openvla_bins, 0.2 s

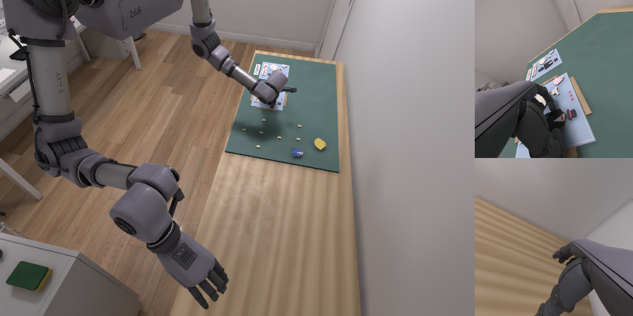R -82 247 583, -3 61 79, 84 44 -31, 96, tips 15 -12 123, 26 105 124, 5 106 125, -16 106 122, -40 102 103. L 164 -266 1255, -3 61 79, 1 79 -61, 19, tips 15 -22 109, 23 -69 110, 5 -45 62, -12 -43 56, -28 -40 51. Base. Camera 1654, 3 -61 -79

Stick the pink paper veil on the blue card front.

128 128 128 128 128 128 255 128 128 128 128 128 128 128 128 128 128 128 128 128 128 128 128 127 127 128 128 128 11 128 129 128 128 127 128 128 128 129 128 128 129 128 128 128 128 128 128
